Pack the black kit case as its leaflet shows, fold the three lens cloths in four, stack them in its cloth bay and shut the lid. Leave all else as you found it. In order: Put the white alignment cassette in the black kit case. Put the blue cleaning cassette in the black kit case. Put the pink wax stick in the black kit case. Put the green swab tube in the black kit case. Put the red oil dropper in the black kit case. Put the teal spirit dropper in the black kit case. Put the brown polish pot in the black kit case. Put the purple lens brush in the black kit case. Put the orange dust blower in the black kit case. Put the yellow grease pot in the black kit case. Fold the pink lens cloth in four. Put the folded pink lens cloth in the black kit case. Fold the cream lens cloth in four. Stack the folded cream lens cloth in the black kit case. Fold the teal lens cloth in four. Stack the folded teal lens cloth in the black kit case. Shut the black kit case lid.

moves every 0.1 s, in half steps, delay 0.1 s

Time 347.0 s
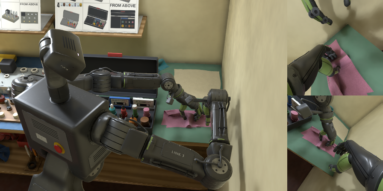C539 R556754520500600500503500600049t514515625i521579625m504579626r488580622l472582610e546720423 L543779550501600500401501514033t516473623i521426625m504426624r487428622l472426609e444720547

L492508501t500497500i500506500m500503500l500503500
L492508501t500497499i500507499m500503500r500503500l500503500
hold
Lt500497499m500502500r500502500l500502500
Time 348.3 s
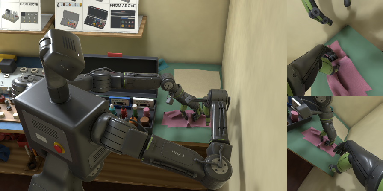C539 R556754520500600500503500600049t514515625i521579625m504579626r488580622l472582610e546720423 L543779549502600500401502514021t516469623i521433625m504432624r487436621l472434609e444721547

hold
Lr500501500l501501500
Lr500501500
Lt500502501l500501500
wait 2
L491508503m500501500r500501500l500501500
hold
L489508502t499503500r500500501l501500500
Lt499505500i500499500m500498500r500495500l500495501
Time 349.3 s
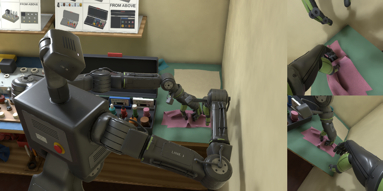C539 R556754520500600500503500600049t514515625i521579625m504579626r488580622l472582610e546720423 L543779549501600500401501514021t516469624i521433625m504433625r487439621l472437609e444720547

Lt499508500i500497500m500496500r500491500l500491500
L491510503t500507501i500497500r500491500l500491500
Lt500507501i500497500m499496500r500494500
Lt500506501i500497500l500497500
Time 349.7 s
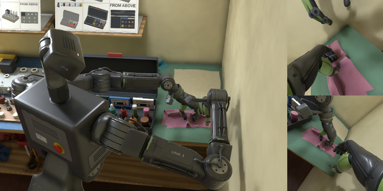C539 R556754520500600500503500600049t514515625i521579625m504579626r488580622l472582610e546720423 L543779549501600500401501514028t515473624i521431625m504430625r487430622l472428609e444721547

L494508501t500510501i500494501m499495501r500497500l500497500
L492506501t500511501i500494501m500495501
Lt500511501i500494501m500495501
Lt501509501i501494501
